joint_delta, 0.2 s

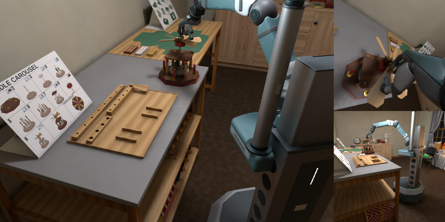R joints -23 30 69 47 -5, 664 264 998, -3 -7 -100, 89 45 -6, 18, tips 17 24 106, 17 70 108, 7 44 73. Torso joints 474. Base. Camera -701 617 1486, 82 -15 -56, -18 -98 -1

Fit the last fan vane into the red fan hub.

R500499504497500501t500500500i500500500m500500500 B500500500
